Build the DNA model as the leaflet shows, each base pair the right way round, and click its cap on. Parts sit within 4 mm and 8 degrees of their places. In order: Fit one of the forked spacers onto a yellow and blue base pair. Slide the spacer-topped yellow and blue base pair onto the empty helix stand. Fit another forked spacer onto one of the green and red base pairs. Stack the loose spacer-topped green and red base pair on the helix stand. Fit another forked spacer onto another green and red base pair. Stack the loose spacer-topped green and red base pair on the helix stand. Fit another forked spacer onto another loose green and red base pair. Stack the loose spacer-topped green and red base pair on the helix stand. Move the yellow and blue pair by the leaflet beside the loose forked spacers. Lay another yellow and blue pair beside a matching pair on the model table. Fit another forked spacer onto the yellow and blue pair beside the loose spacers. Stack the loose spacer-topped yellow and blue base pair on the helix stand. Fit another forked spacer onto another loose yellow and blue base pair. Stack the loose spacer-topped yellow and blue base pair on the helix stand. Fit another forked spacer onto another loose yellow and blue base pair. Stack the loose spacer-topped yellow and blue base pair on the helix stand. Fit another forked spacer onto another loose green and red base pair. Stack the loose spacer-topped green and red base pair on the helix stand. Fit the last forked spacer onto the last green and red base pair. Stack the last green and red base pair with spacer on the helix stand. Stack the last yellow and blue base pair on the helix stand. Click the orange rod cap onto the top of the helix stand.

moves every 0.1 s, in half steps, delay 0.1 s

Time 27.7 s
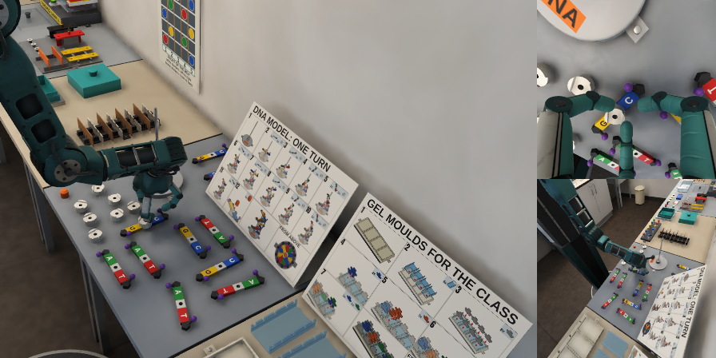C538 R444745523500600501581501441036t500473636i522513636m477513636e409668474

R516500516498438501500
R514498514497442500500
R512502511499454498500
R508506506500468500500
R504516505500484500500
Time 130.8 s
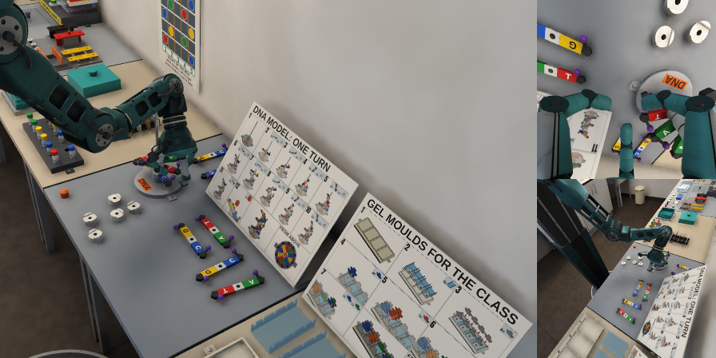C538 R457731544498600504459496591046t500469637i527515636m473515637e417666502

R520518502500568500500
R516514497500568500500
R512510495500566500500
R512504495500566500500
R510498497498566501500
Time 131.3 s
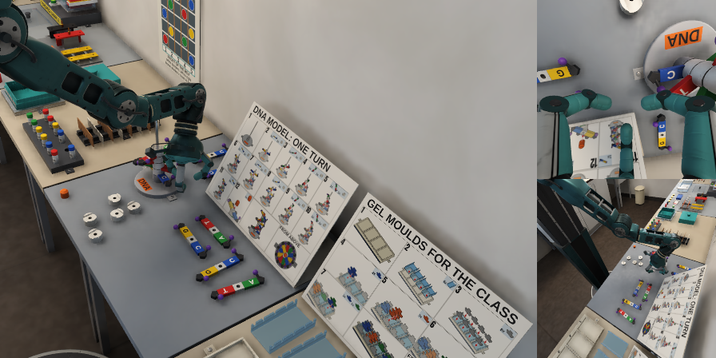C538 R462735545501600503517496598046t500469637i527515636m473515637e428656510

R510496497498566501500
R509492498500566500500
R510488499500568500500
R509484505500568500500
R512480511500566500500
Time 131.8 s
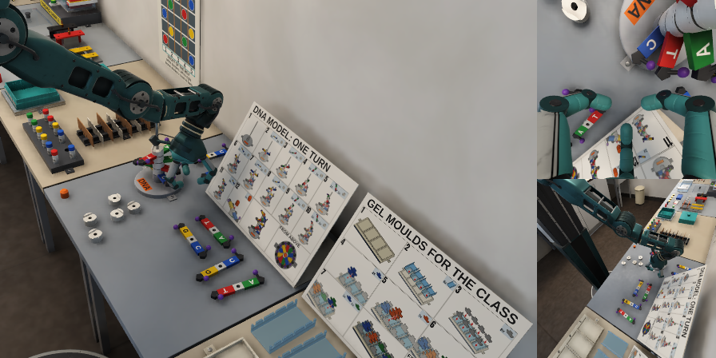C538 R464734544502600502570497572046t500469637i527515636m473515637e435650510

R510478521498566501500
R509476529500566503500
R505472540501566502500
R500470550500566500500
R489470564500564500500
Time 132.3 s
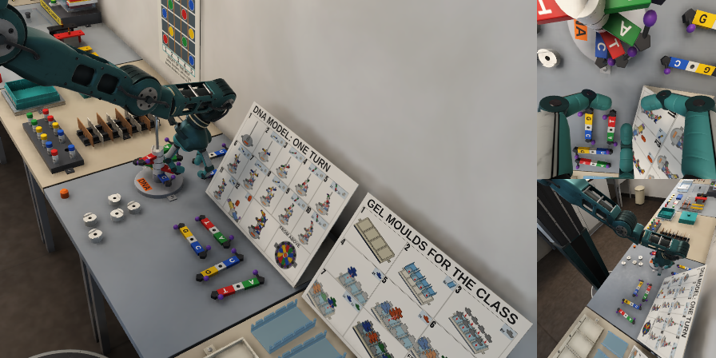C538 R467728550502600500598498520046t500469637i527515636m473515637e440647509

R477472572501560502500
R461480566501550502500
R454488554501538502500
R458494537500524500500
R471498522500514500500
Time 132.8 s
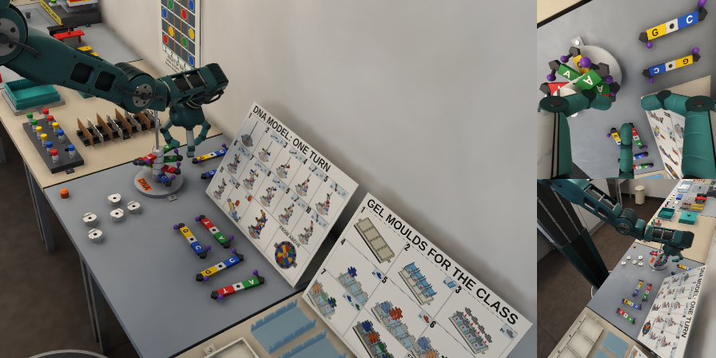C538 R459722567501600499596499472046t500469637i527515636m473515637e435648512

R486500509
hold
R500500500
hold
B501500500
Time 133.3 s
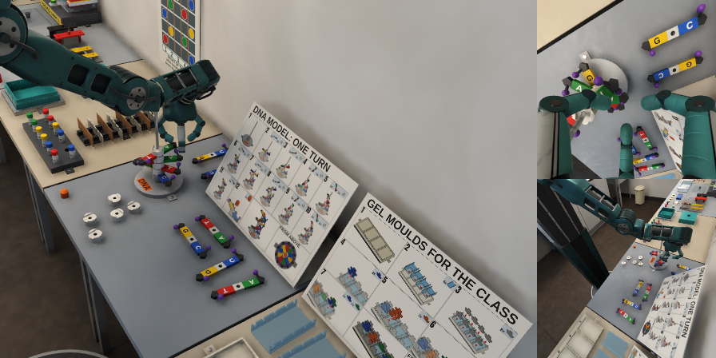C538 R455722570501600499594499466046t500469637i527515636m473515637e432650513

B510500500
B525500500
B541500500
B549500501
B549500501
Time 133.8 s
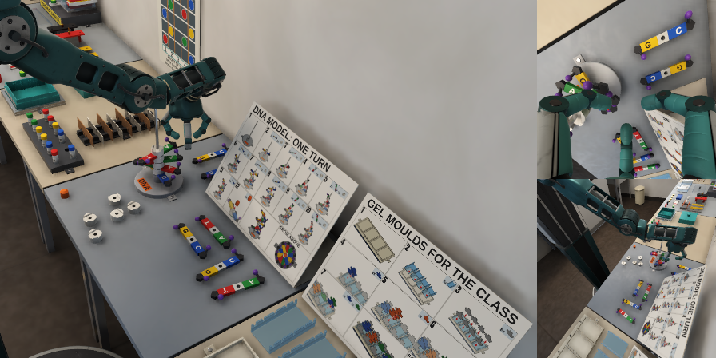C538 R461721574502600500594498466046t500469637i527515636m473515637e440650518

B540500501
B524500500
R488492492502500499500
hold
hold
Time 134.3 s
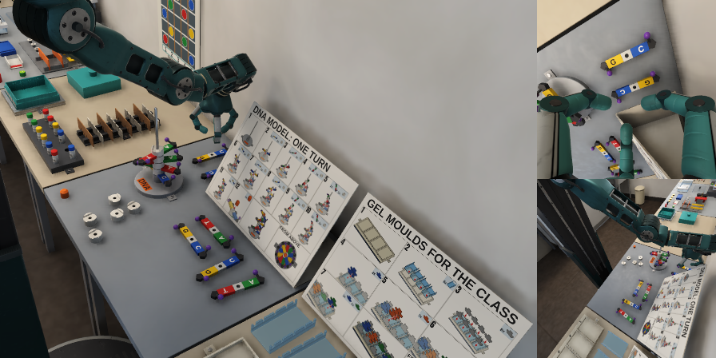C538 R478722585500600499594499466046t500469637i527515636m473515637e454650527

hold
hold
hold
hold
hold
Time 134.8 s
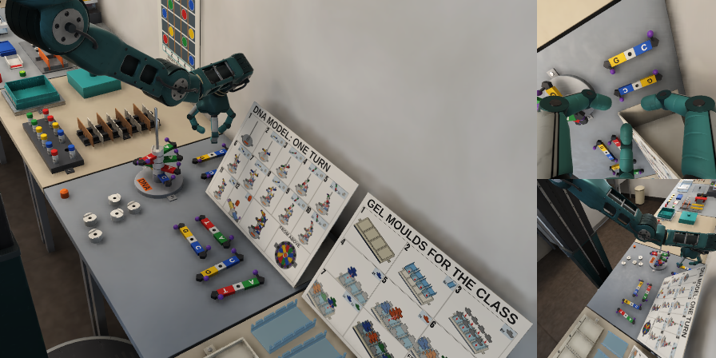C538 R477722584501600499594499466046t500469637i527515636m473515637e453650527

hold
hold
R502506499500506500500
R501514494500512500500
R497526487500524500500
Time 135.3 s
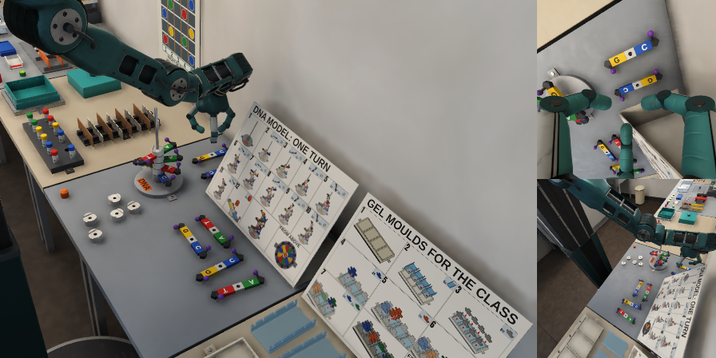C538 R476722584501600500594499465046t500469637i527515636m473515637e453651526

R492536481500536500500
R489548475500548500500
R490554472501556502500
R491558471501560502500
R493556472502556499500
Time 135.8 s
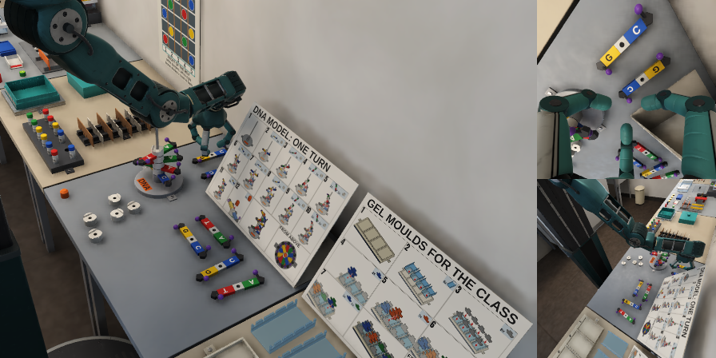C538 R474732578500600499576499435046t500469637i527515636m473515637e447661517

R494548477502546499500
R493538482502536499500
R497528490500522500500
R499522496500510500500
R502514499
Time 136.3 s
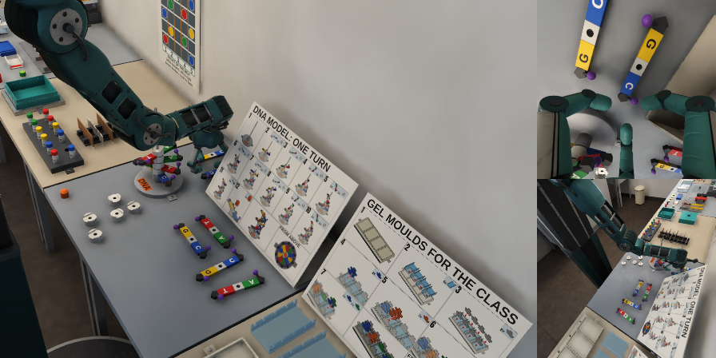C538 R473743573500600500547500412046t500469637i527515636m473515637e441669508

hold
hold
hold
hold
hold
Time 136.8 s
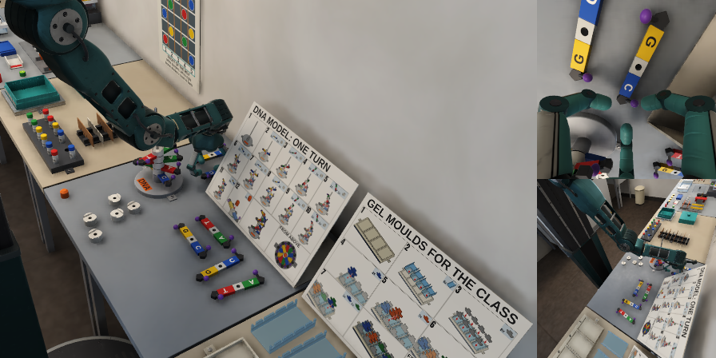C538 R473745573500600500546500411046t500469637i527515636m473515637e441669508

hold
R500512500500502500500
R499526498
R499534498
R499534498t500502500i498499500m503498500
R500528500t500504500i496498500m505497500
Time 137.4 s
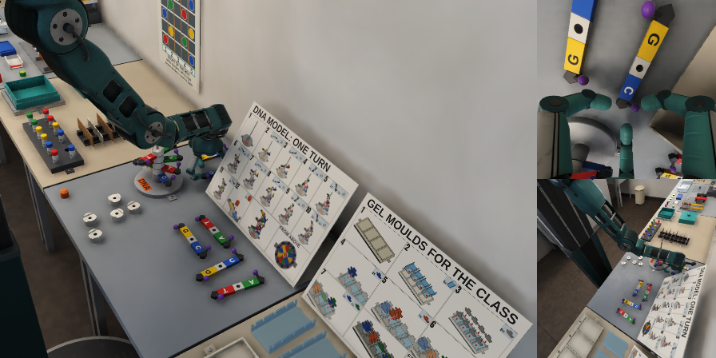C538 R473749573500600500545500411046t500469637i527515636m473515637e442668510

R500520500i496498500
Rt500505500i496498500m505497500
Rt500504500i496498500m505497500
Rt500504500i496498500m505497500
Rt500503500i496498500m505497500
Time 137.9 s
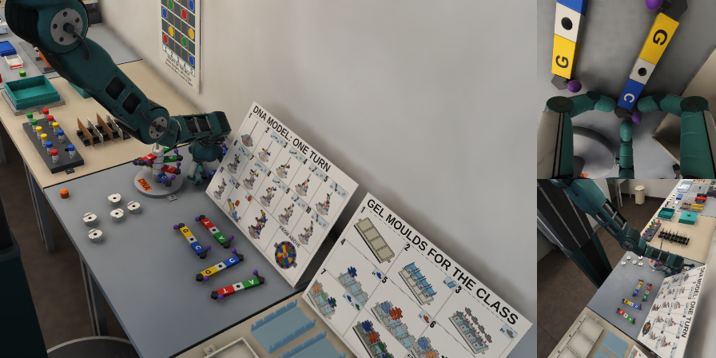C538 R473754573500600500545500411033t500475637i522513636m480512637e443666511

Rt500503500i496498500m505497500
Rt500504500i496498500m505497500
Rt500504500i496497500m505497500
Rt500499500i500500499m505497500
Ri500500499m505497499
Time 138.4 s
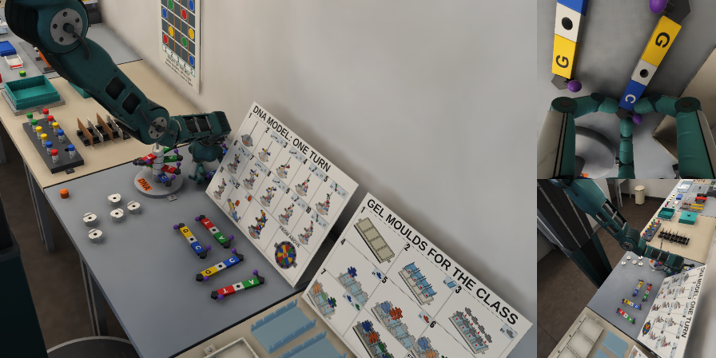C538 R473754573500600500545500411021t500479637i518510637m487507637e443666511

Rt500502498i497498498m502499498
Rt500506497i493496496m503498496
Rt500507497i491495495m505497495
Rt500504498i494496497m503498497
Ri495496497
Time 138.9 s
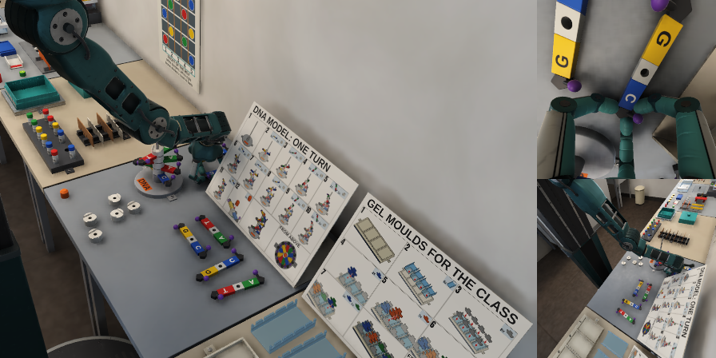C538 R473754573500600500545500411019t500479636i517510636m489506636e443666511

hold
Ri495496497
R500494500
R500486500
R500482500
R500482500
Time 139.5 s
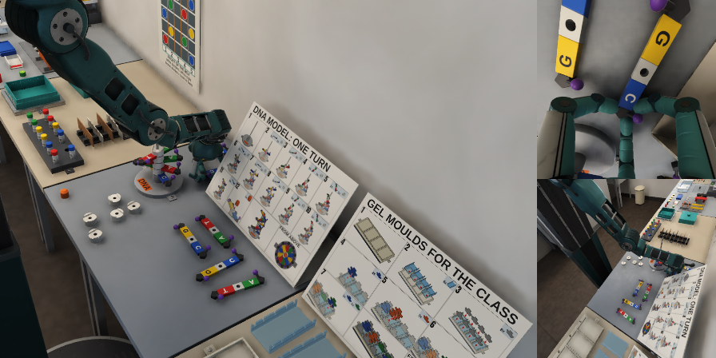C538 R473752573500600500545500411019t500479636i517510636m489506636e443667511

hold
R500496500
hold
Ri495496497
R500498500i495496497
R500490500i495496497
R500478500i495496497
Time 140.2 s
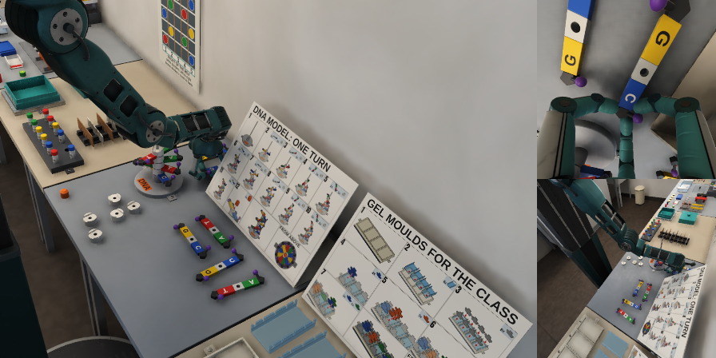C538 R473750573500600500545500411019t500479636i517510636m489506636e442668510

R497460503i495495497
R492442509500498500500i495495497
R478428521500494500500i495495497m503498498
R464422532500492500500i495495497
R447422542500492500500i495495497
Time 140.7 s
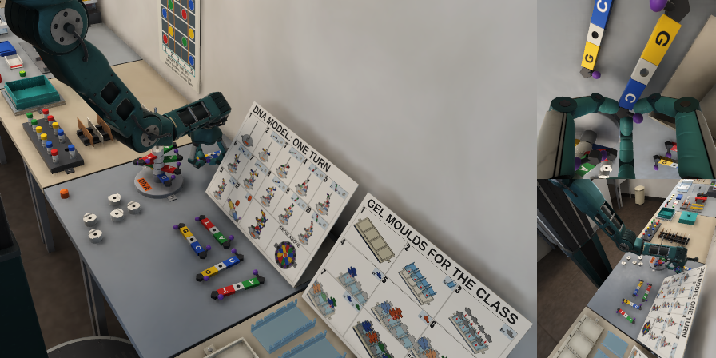C538 R471738575500600500547500412019t500479636i517510637m489506636e439670508

R435426544500492500500t500505498i495495496m504497497
R423438538500492500500i494494496m504497497
R412454529498492501500t500506497i493494495m505496496
R402476517498490501500i493494495
R397492505500488500500t500505497i494494496m504497497
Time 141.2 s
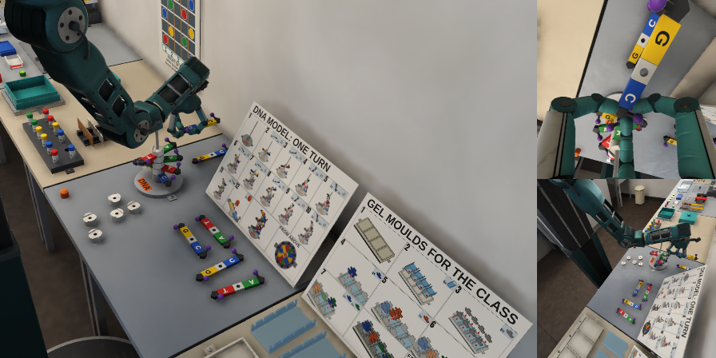C538 R453721584500600500553500415018t500479636i517510637m489506636e432670511

R397508489500486500500t500504498i495495497m503498498
R399522472501482502500i495495496
R403534456501476502500i495495496
R410540442500474500500i495495496
R418542433500470500500i495495496m502498498
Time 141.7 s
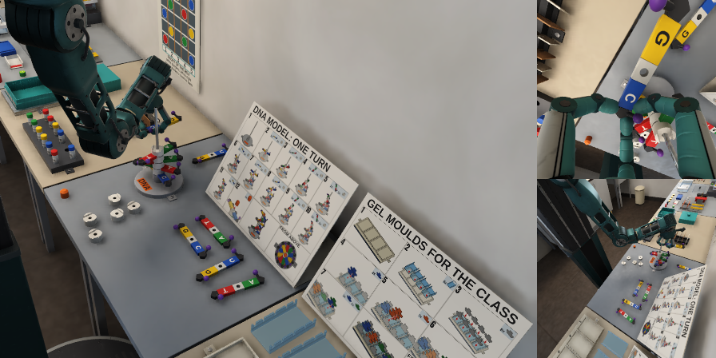C538 R427724580500600500565500424019t500479636i517510637m489506636e421675504

R424542428500468503500i495495496m502498498
R431542420500464503500i495495496m502498498
R435540416500464500500i495495496m502498498
R444540411500464500500i495495497
R454536411498464501500i495495497m502498499
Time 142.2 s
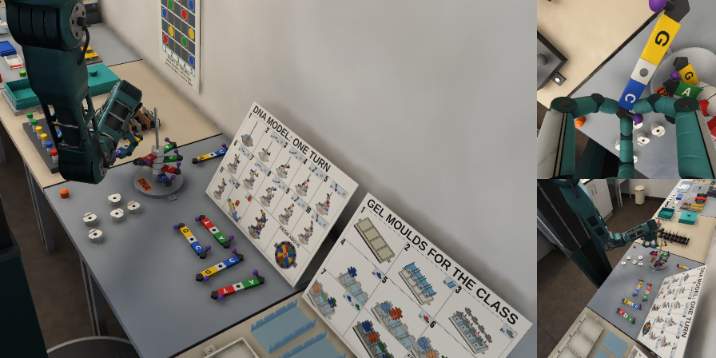C538 R408735561500600500584500446019t500479636i517510636m489506636e414680486

R466530419498468501500i495495497m502498499
R475526435500476500500i495495496m502498498
R483530454500484500500i495495496m502498498
R490536472498490501500i495495496m502498498
R497540487498494501500i495494496m502498498
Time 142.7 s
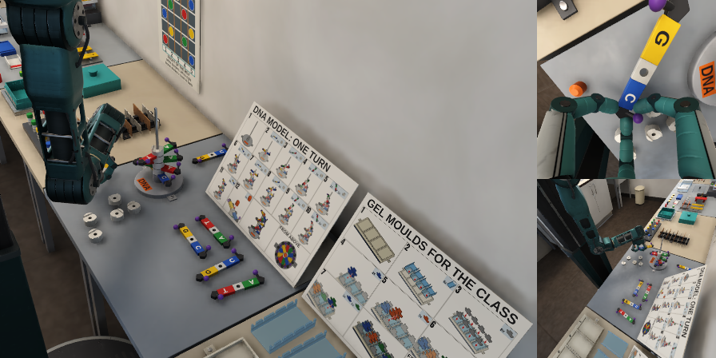C538 R399743542501600500595500469019t500479636i517510637m489506636e413681471

R499540496i495495496m502498498
R500532500i495495496m502498498
R500522500i495495496m502498498
R500514500i495495497m502498499
R500510500i495495497m502498499
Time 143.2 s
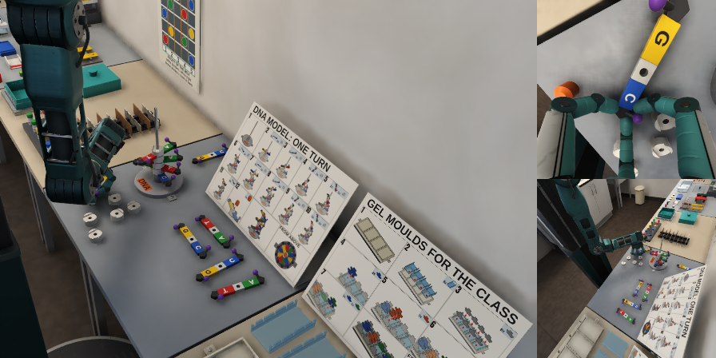C538 R399752540500600499596500472019t500479636i517510637m489506636e413681471

Ri495495496m502498499
R500502500i495495496m502498499
Ri495495496m502498498
Ri495495496m502498498
R500500500t500503498i496496497m501498499
Rt500501499i499499499m500499499
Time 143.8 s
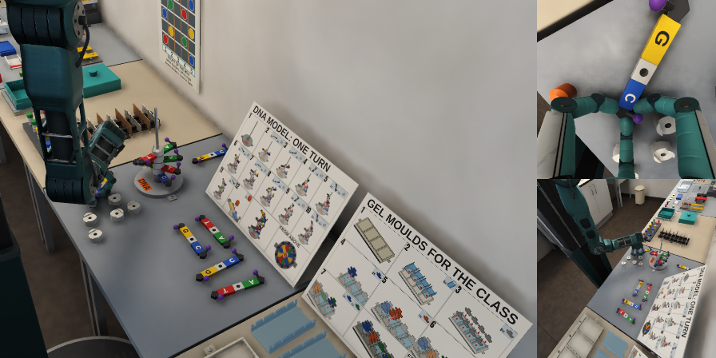C538 R399754540500600500596500471019t500479636i517510637m489506636e413681471

Rt500499500i501500500m499500500
Rt500499500i501501500m499501500
Rt500498500i502501500m498501500
Rt500497500i502501500m498501500
Rt500495500i505503500m494504500
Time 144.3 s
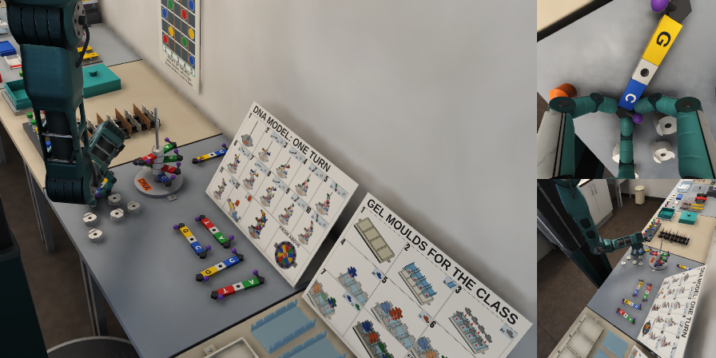C538 R399754540500600500596500471022t500478636i518511637m488507636e413681471

Rt500492500i508504499m488507500
Rt500495500i506503500
Rt500498500
hold
hold
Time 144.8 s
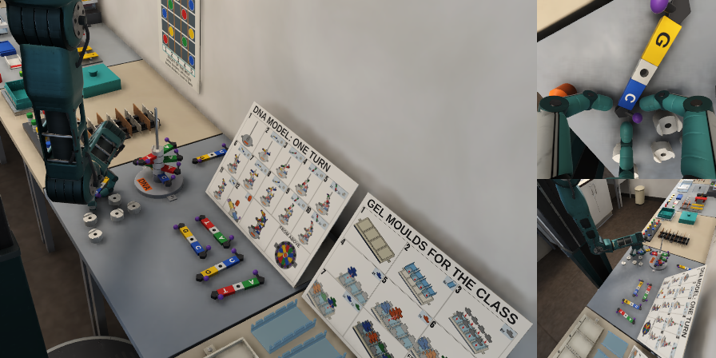C538 R399754540500600500596500471041t500470636i525515637m476514636e413681471

R500488500t500498500i502501500m498501500
R500476500m498501500
R500464500m498501500
R503456503
R510452515500504500500
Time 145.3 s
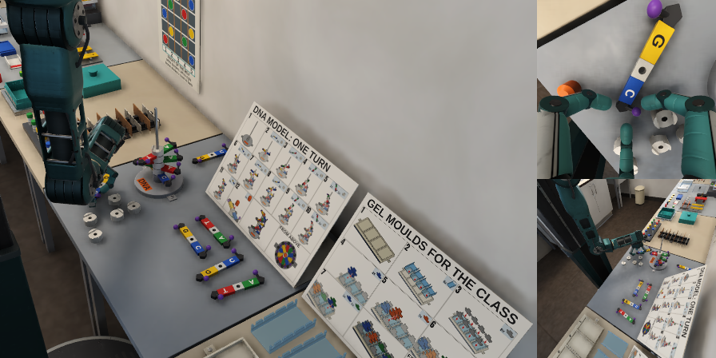C538 R399749540500600500596500471046t500469636i527516637m473515636e413681470

R517450530500510500500
R528444549500516500500
R539438566500518500500
R550438576500520500500
R557442578500522500500
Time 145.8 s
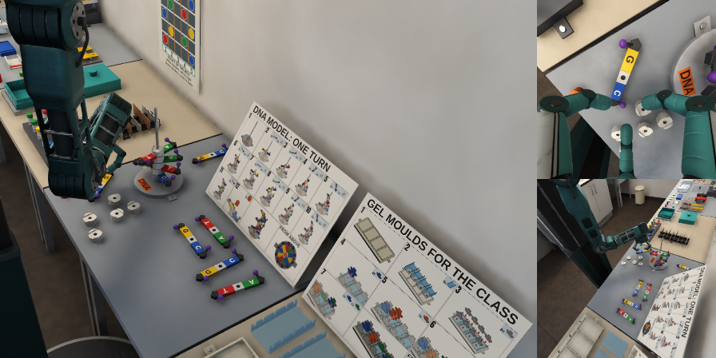C538 R404735550500600500593500462046t500468636i527516637m473516636e413681477

R565450578500524500500
R573458578499522498500
R575464578499520498500
R578468578500520500500
R581472578502520499500
